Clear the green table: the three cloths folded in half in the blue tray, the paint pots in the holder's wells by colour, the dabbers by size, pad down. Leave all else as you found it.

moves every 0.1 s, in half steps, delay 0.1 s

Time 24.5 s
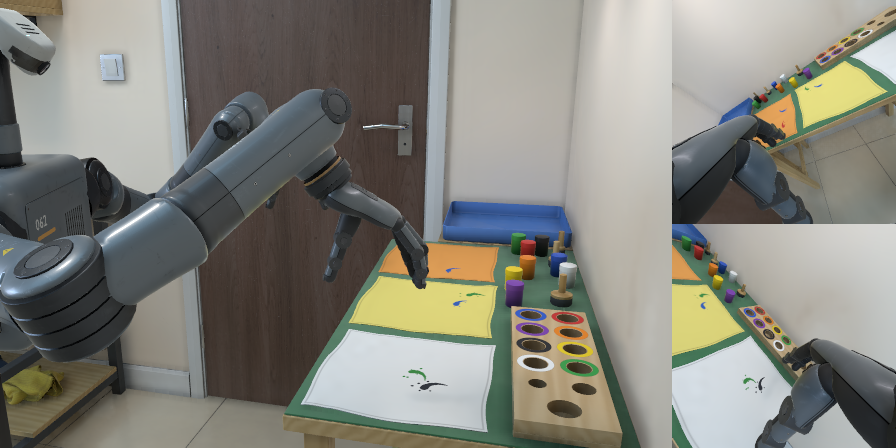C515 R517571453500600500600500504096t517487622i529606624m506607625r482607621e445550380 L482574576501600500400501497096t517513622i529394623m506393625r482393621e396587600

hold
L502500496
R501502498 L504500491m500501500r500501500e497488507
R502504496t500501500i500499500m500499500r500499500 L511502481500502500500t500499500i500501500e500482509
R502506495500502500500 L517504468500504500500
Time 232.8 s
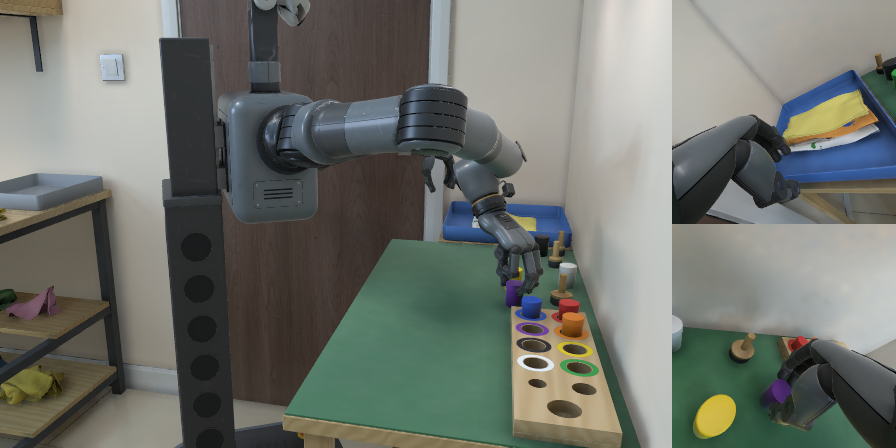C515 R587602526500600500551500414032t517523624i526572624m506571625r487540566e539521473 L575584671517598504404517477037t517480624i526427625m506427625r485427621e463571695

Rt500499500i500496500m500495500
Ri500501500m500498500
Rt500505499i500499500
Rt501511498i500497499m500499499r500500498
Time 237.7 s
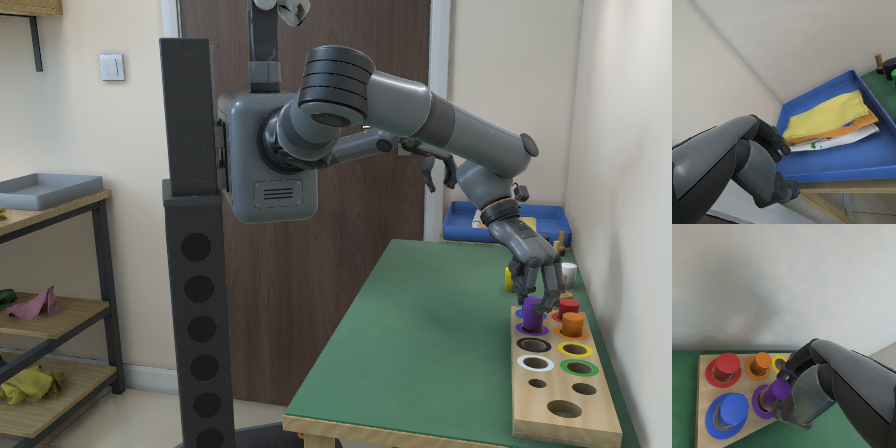C515 R584595486503600498551497414026t517526623i526569625m506566624r486543556e505508460 L575584671517598504404517477037t517480624i526427625m506427625r485427621e463571695

R500504500
R500504500
R500506500
R500506500
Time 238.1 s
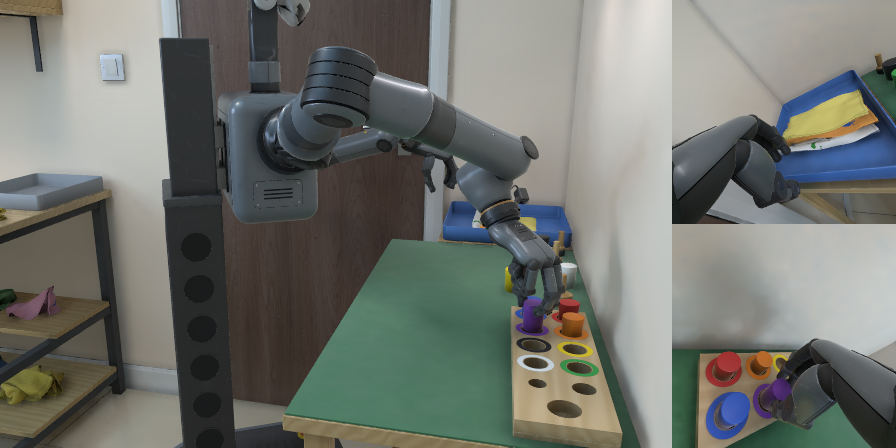C515 R584596486503600498551497414026t517526623i526569625m506566624r486543556e506508460 L575584671517598504404517477037t517480624i526427625m506427625r485427621e463571695

R500508500
R500508500
R500510500
R500510500
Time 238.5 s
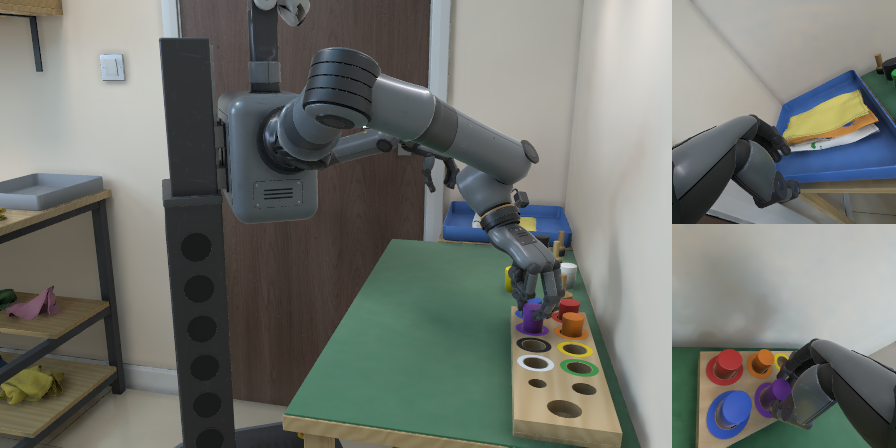C515 R584598486503600498551497414026t517526623i526569625m506566624r486543556e506509460 L575584671517598504404517477037t517480624i526427625m506427625r485427621e463571695

R500508500
R500506500
R499504502
R497502501
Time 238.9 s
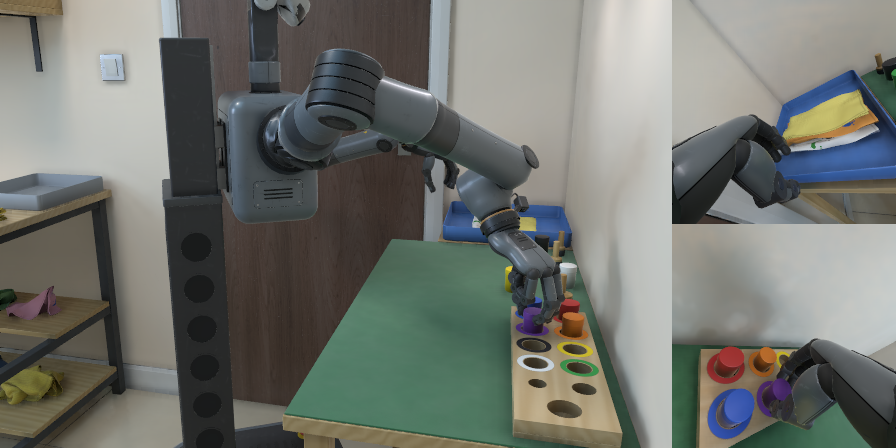C515 R584600486503600498551497414026t517526623i526569625m506566624r486543556e507509460 L575584671517598504404517477037t517480624i526427625m506427625r485427621e463571695

R498502499
hold
hold
hold
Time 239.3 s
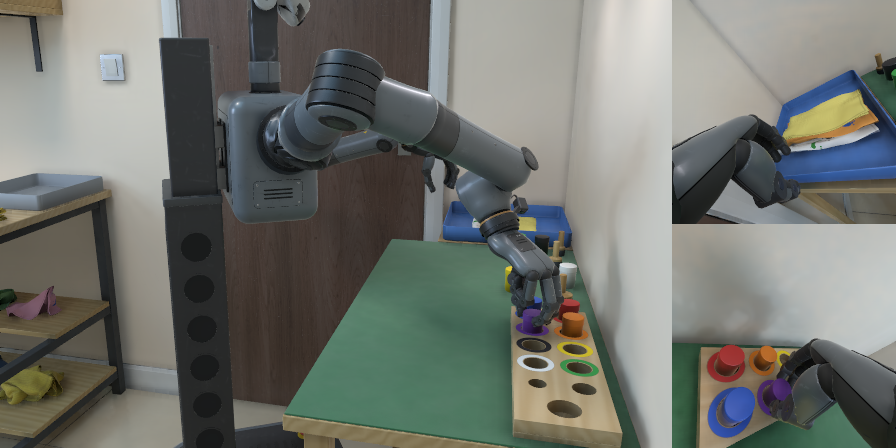C515 R583600486503600498551497414026t517526623i526569625m506566624r486543556e508509460 L575584671517598504404517477037t517480624i526427625m506427625r485427621e463571695

Rt500505499i500497499m500498499
Rt499500500i500499500m500499500
Rt500499500i500501500m500501500
Rt500499500i500502500m500502500
Rt501498500i500503500m500503500
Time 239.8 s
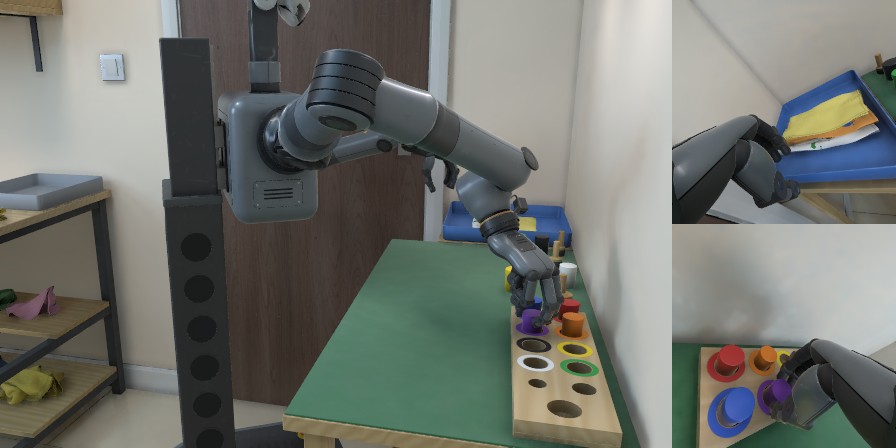C515 R583600486503600498551497414029t516524623i526570625m506567624r486543556e508509460 L575584671517598504404517477037t517480624i526427625m506427625r485427621e463571695

Rt500497500i500503500m500503500
Rt500493500i501507500m500509500r500499504
Rr500499505
Rt500495500i500504500r500499505
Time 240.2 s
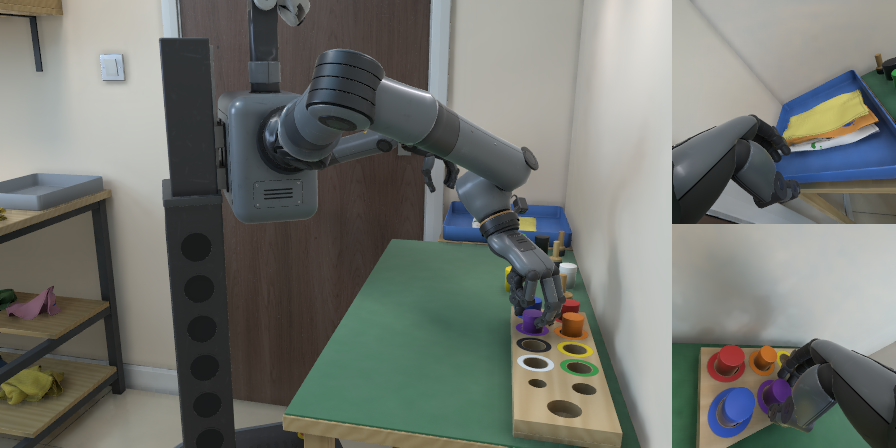C515 R583600486503600498551497414039t517519623i526576625m506574624r487542558e508509460 L575584671517598504404517477037t517480624i526427625m506427625r485427621e463571695

Rr500499505
Rr500499505
Rr500499504
hold
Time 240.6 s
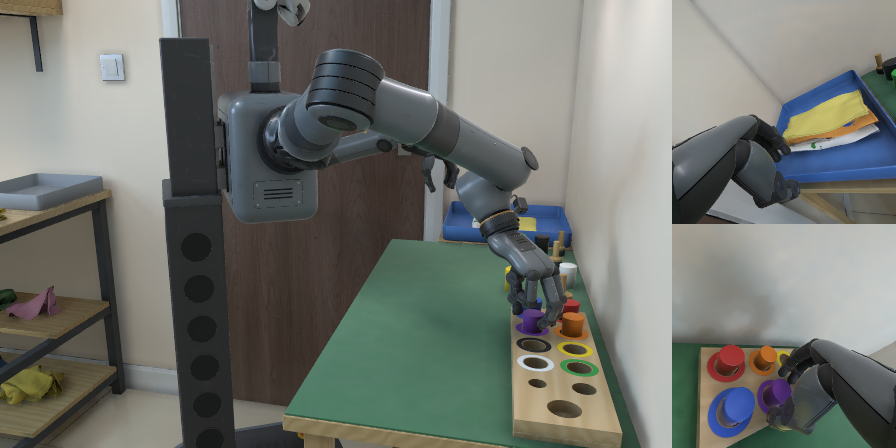C515 R583600486503600498551497414045t516516623i526578625m506578624r487541564e508509460 L575584671517598504404517477037t517480624i526427625m506427625r485427621e463571695

hold
R500494500
R500486500
R500472500
R500462504
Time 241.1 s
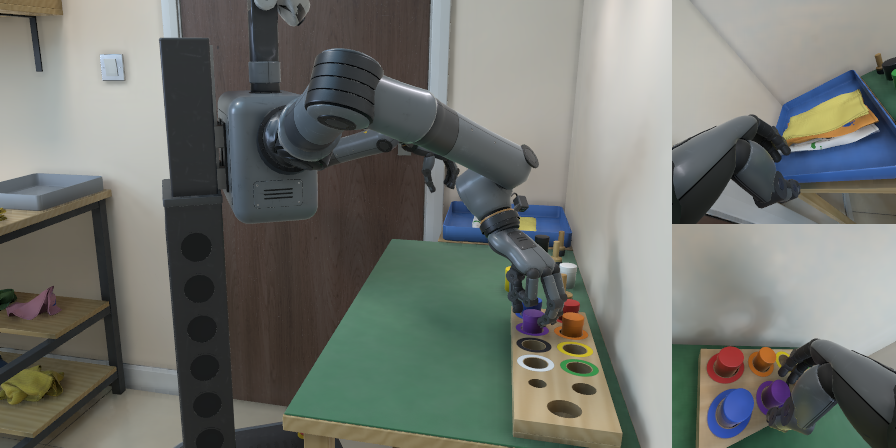C515 R583599486503600498551497414046t516516623i526578625m506578624r487540566e507509460 L575584671517598504404517477037t517480624i526427625m506427625r485427621e463571695

R502456516
R504458530
R508476556502498501500
R512494582501496503500
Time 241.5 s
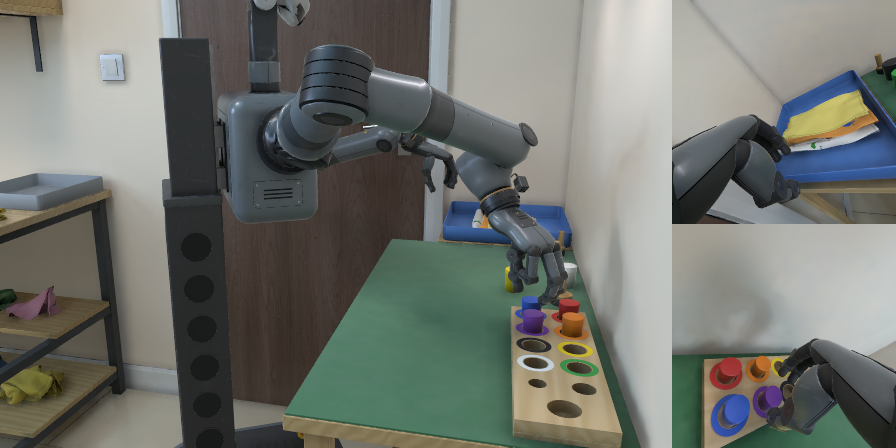C515 R584590490503600498551497414046t516516623i526578625m506578624r487540566e505508460 L575584671517598504404517477037t517480624i526427625m506427625r485427621e463571695

R514504596501496503500
R515506599502496501500e584522527
R513504598500496500500e585518536
R512502595500496500500e583518544
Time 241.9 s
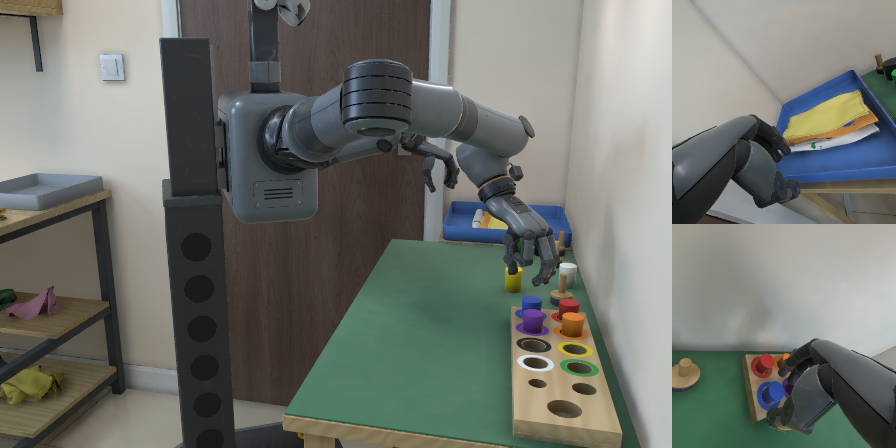C515 R587590509502600499554499416046t516516623i526578625m506578624r487540566e521512464 L575584671517598504404517477037t517480624i526427625m506427625r485427621e463571695

R512504591501496503500e576520545
R512504582501496503500e566516545
R509504572502496501500
R509504563
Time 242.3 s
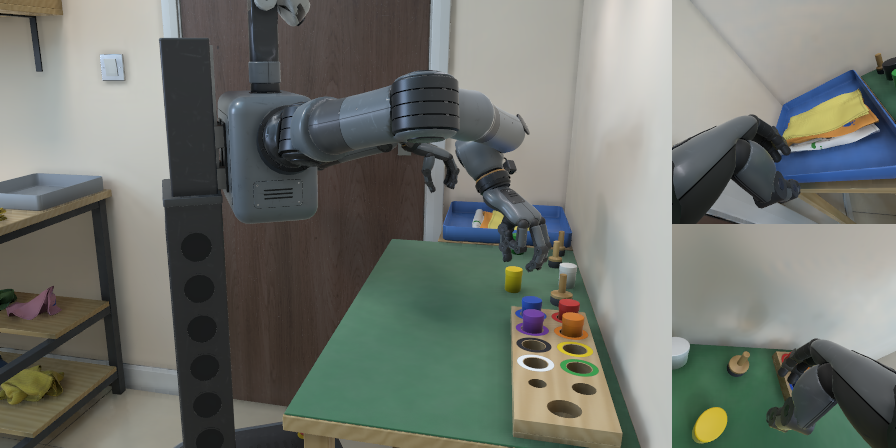C515 R589590528501600499556499417046t516516623i526578625m506578624r487540566e537516473 L575584672517598504404517477037t517480624i526427625m506427625r485427621e463571695

R507502553500498500500
R506502546
R505502537502498501500
R505500528502498501500
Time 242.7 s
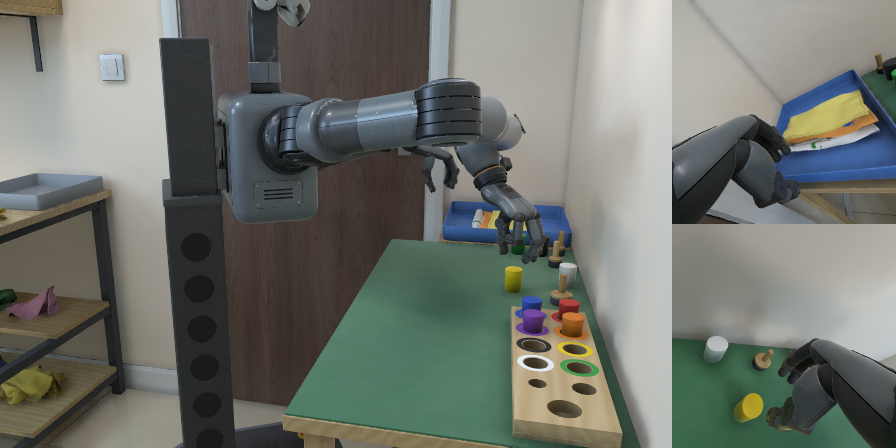C515 R591591541500600499557499418046t516516623i526578625m506578624r487540566e546519482 L575584671517598504404517477037t517480624i526427625m506427625r485427621e463571695

R503500519
R501500512
hold
R499500502
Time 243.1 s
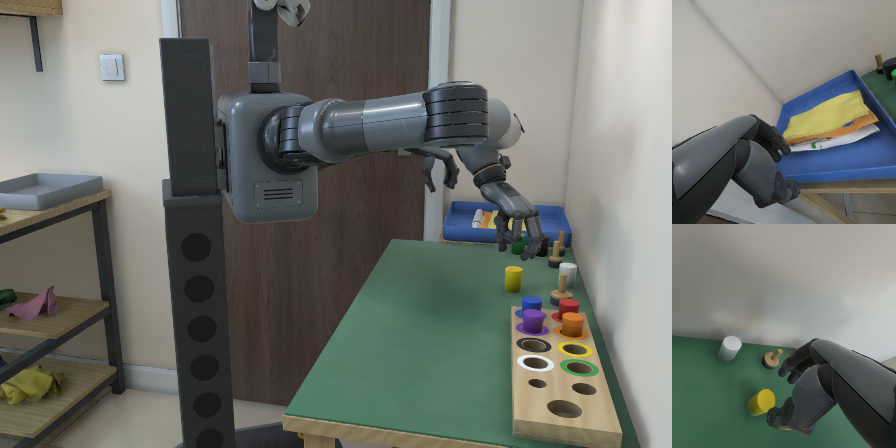C515 R592591545500600500558500419046t516516623i526578625m506578624r487540566e549520485 L575584671517598504404517477037t517480624i526427625m506427625r485427621e463571695

hold
hold
R500504500
R500510500
R500518500
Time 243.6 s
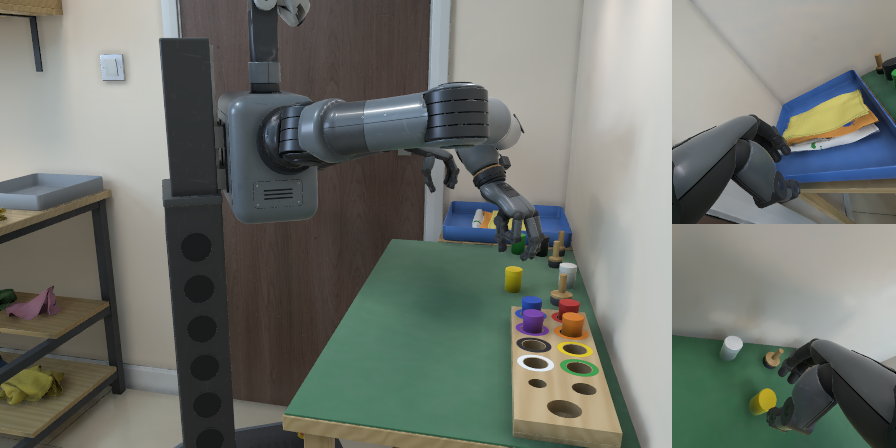C515 R592592546500600500558500419046t516516623i526578625m506578624r487540566e549520485 L575584671517598504404517477037t517480624i526427625m506427625r485427621e463571695

R500524500
R500526500
R498526499
R498524499
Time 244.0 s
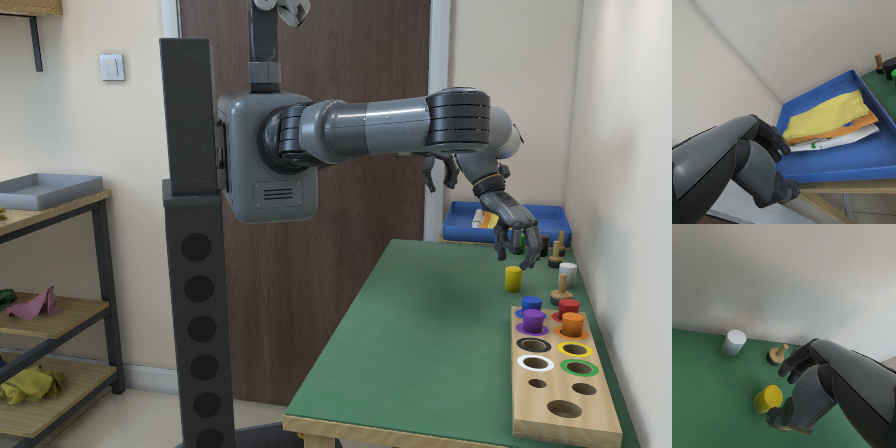C515 R592597546500600500558500419046t516516623i526578625m506578624r487540566e550522486 L575584671517598504404517477037t517480624i526427625m506427625r485427621e463571695

R500520500
R500514500
R500512500
R500508500
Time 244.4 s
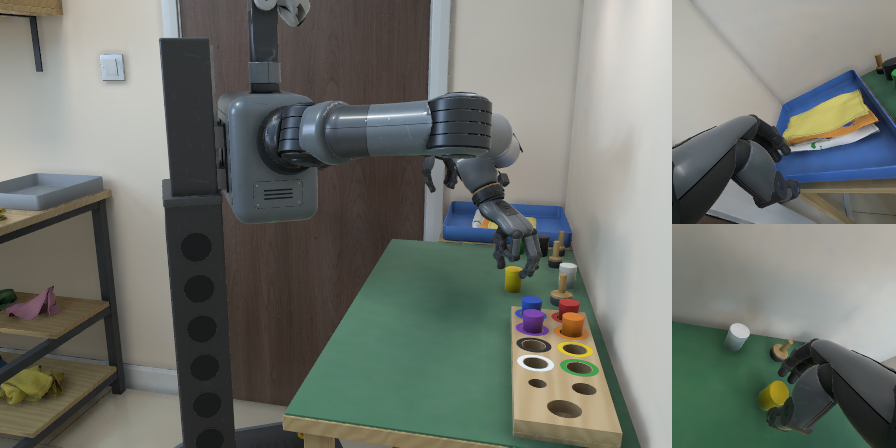C515 R592601546500600500558500419046t516516623i526578625m506578624r487540566e551524486 L575584671517598504404517477037t517480624i526427625m506427625r485427621e463571695

R500506500
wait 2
Rt500503500i500497500m500498500
Ri500499500m500499500
Rt501507500i500497500m500497500r500500499
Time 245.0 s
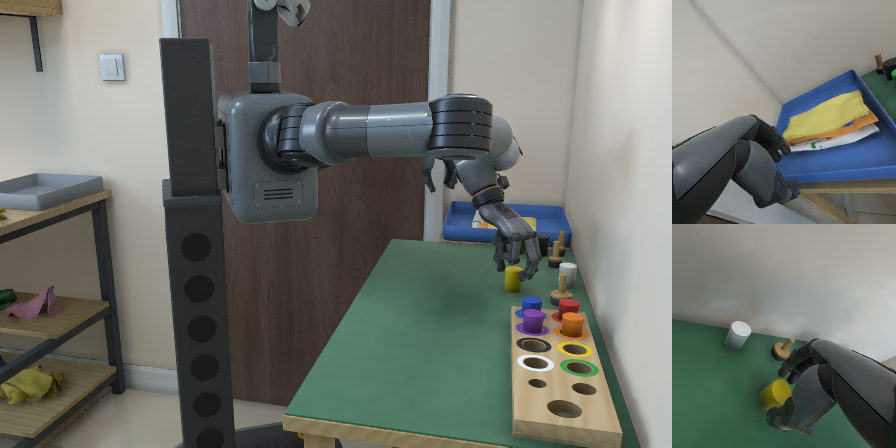C515 R592602546500600500558500419043t517517624i526577625m506577624r487540566e551525487 L575584671517598504404517477037t517480624i526427625m506427625r485427621e463571695

Rt500501500i500499500m500499500r500500501
Rt500504500i500497500m500498500r500500499
Rt500501500m500498500r500500501
Rt500504500i500495500m500495500
Rt500504500i500495500
Rt500504500i500495500m500495500
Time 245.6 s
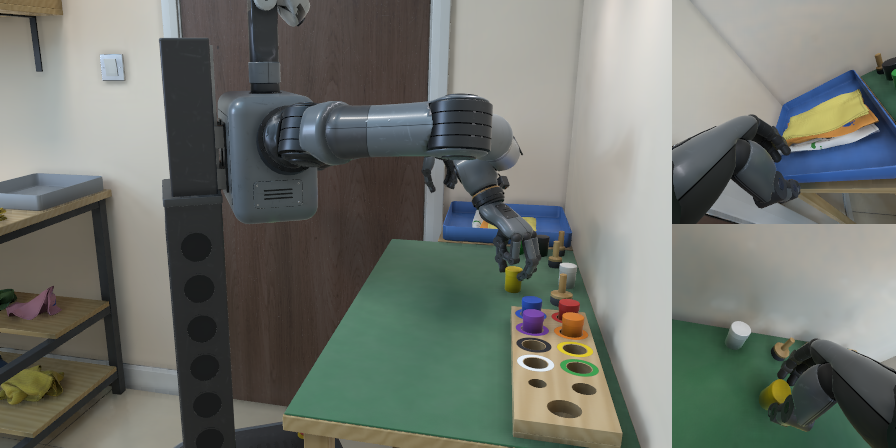C515 R592602546500600500558500419036t517521624i526573625m506574624r487540566e551525487 L575584671517598504404517477037t517480624i526427625m506427625r485427621e463571695

Rt500504500i500495500m500495500
Rt500499500i500500499m500495500
Ri500501500m500495500
Ri500501500m500498500
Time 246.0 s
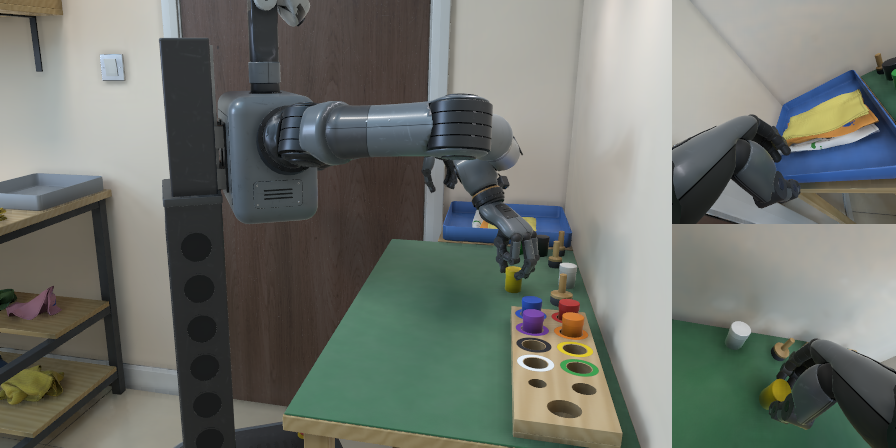C515 R592602546500600500558500419028t517524624i526569625m506567624r487540567e551525487 L575584671517598504404517477037t517480624i526427625m506427625r485427621e463571695

Rt500507499i500497500r500500499
Rt501509498i500496499m500500499r500500497
Rt500507499
Rt501506499m500498499r500500497
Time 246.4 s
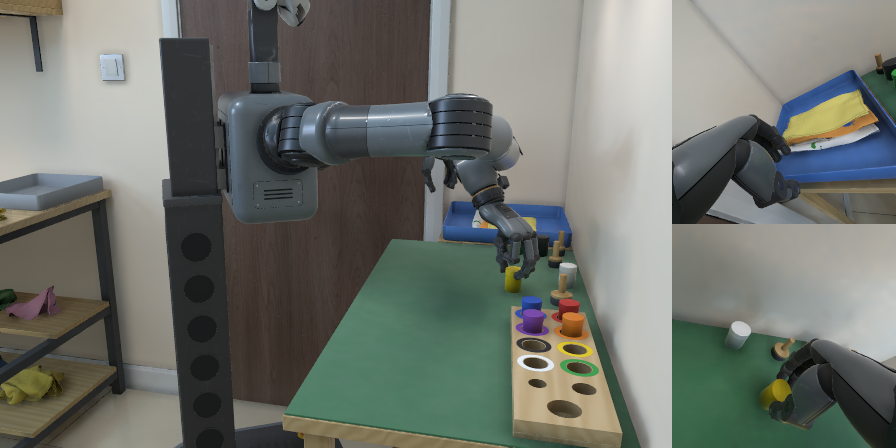C515 R592602546500600500558500419027t517524624i526569625m506566625r487540566e551525487 L575584671517598504404517477037t517480624i526427625m506427625r485427621e463571695

Rt500507499i500496499m500497499r500500497
Rm500496499r500500497
Rr500500497
Rt501508499i500495500r500500497
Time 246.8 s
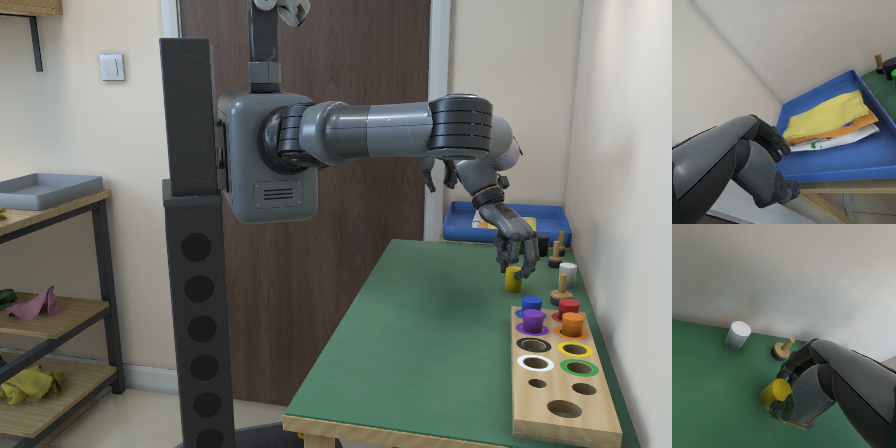C515 R592602546500600500558500419026t516525624i526569624m506566624r487540562e551525487 L575584671517598504404517477037t517480624i526427625m506427625r485427621e463571695

hold
Rt501508498r500501498
hold
Ri500495499r500501498
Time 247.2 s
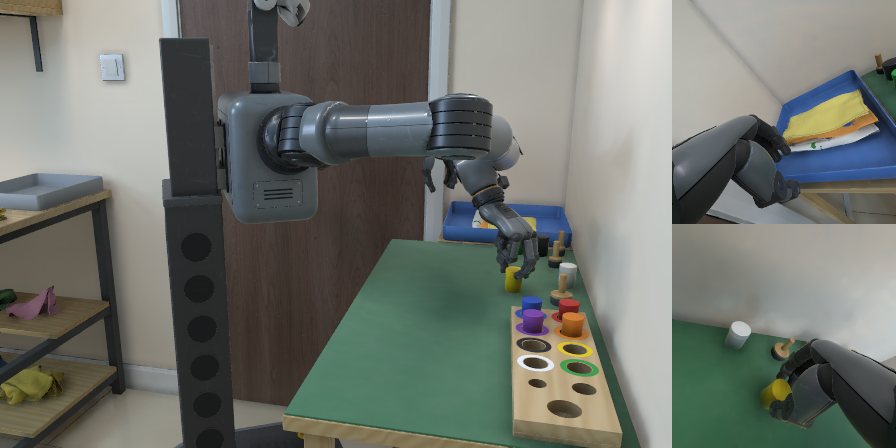C515 R592602546500600500558500419026t516525624i525569625m506566624r487541559e551525487 L575584671517598504404517477037t517480624i526427625m506427625r485427621e463571695

Rt501509498r500501499
R500494500r500501499
R500488500r500501499
R500476500
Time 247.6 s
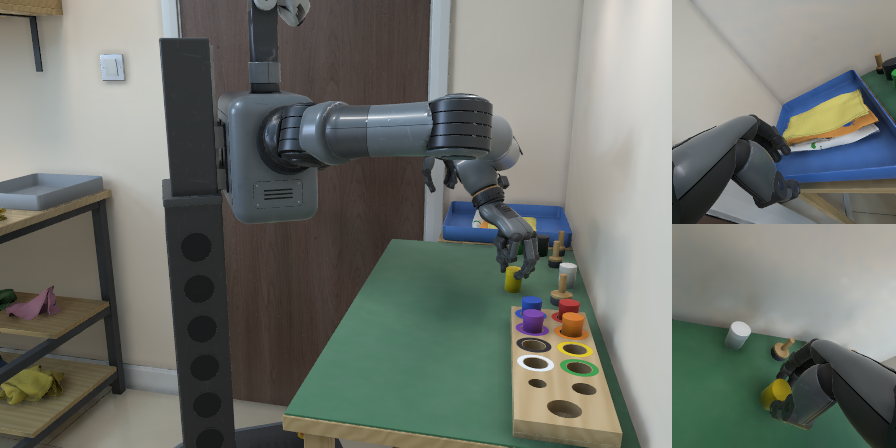C515 R592602546500600500558500419026t516525623i525569625m506566624r487542557e551524487 L575584671517598504404517477037t517480624i526427625m506427625r485427621e463571695

R500466500m500496498
R499454502
R499444497
R499442482t502510498i500494498m500496499
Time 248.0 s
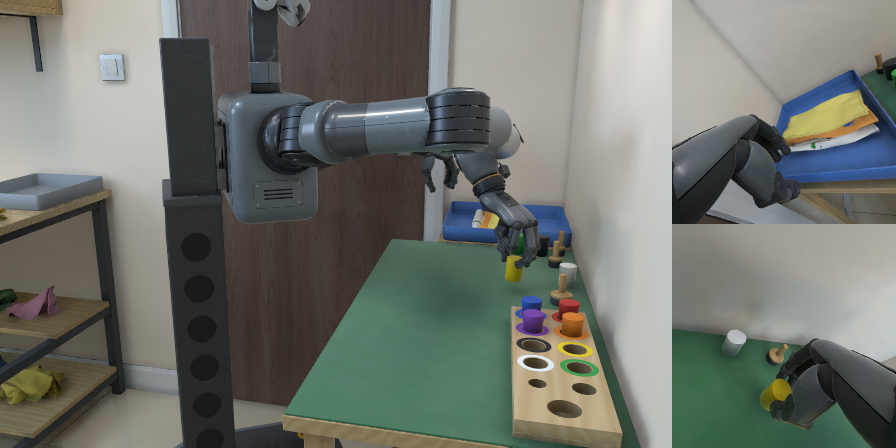C515 R592595546500600500558500419026t516525623i525569625m506566624r486543556e550522486 L575584671517598504404517477037t517480624i526427625m506427625r485427621e463571695

R501446463500502500500
R502468437500506500500
R503490416500508500500t501510498
R503502405500510500500
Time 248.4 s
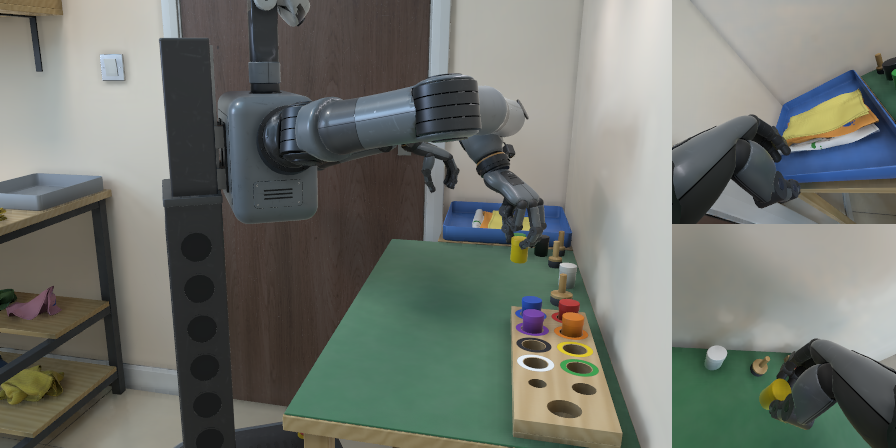C515 R592584538500600500556500417026t517525623i525569624m506566624r486543556e543517479 L575584672517598504404517477037t517480624i526427625m506427625r485427621e463571695

R504502403500510500500
R504500403500510500500
R504502403500510500500
R504502403498510499500
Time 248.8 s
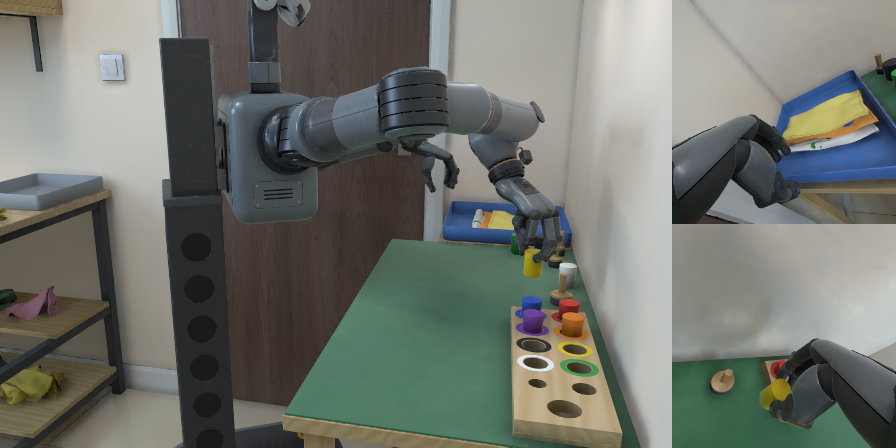C515 R593585517500600500550500414026t517525623i525569624m506566624r486543556e530514468 L575584671517598504404517477037t517480624i526427625m506427625r485427621e463572695

R503500405497510501500
R502500407500510500500
R503500409500508500500
R503500416500508500500
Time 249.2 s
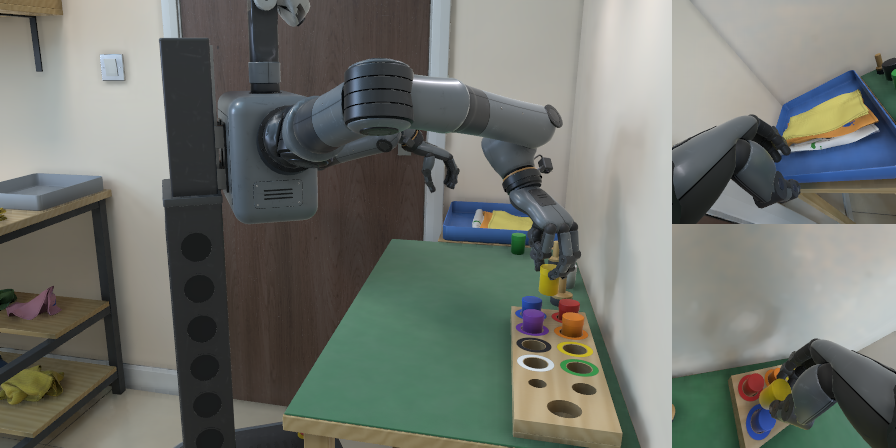C515 R593585496500600500544500410026t517525623i525569624m506566624r486543556e517511463 L575584671517598504404517477037t517480624i526427625m506427625r485427621e463572695

R502500422500508500500
R503502429498508499500
R504502438498506499500
R502506446500506500500
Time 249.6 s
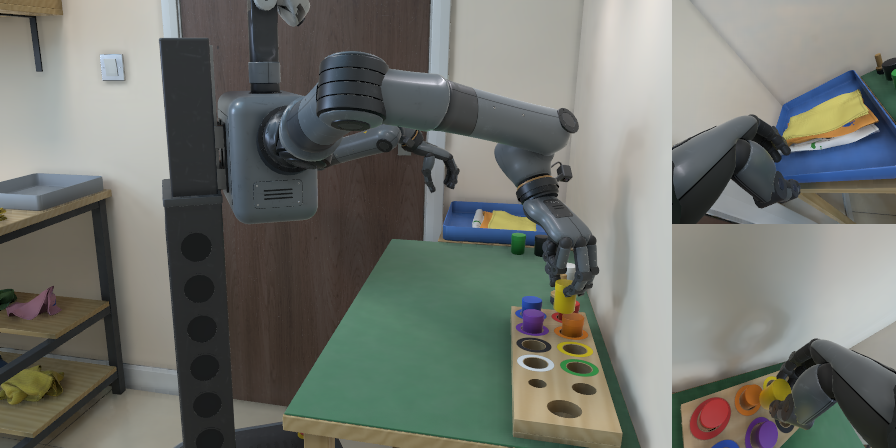C515 R594585479500600500538500408026t517525623i525569624m506566624r486543556e510509461 L575584671517598504404517477037t517480624i526427625m506427625r485427621e463572695

R501512454
R500522470500502500500
R500528485
R501528494
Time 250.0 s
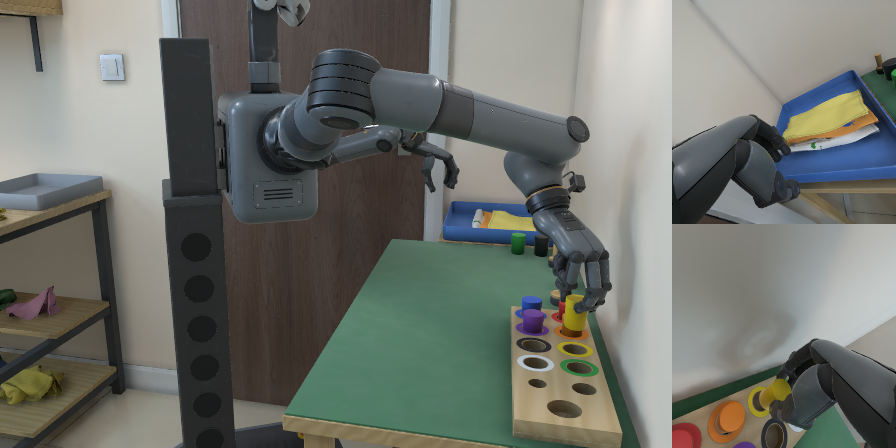C515 R594588469500600500536500407026t517525623i525569624m506566624r486543556e507509460 L575584671517598504404517477037t517480624i526427625m506427625r485427621e463571695

R501522498
R500516500
R500508500
R500504500
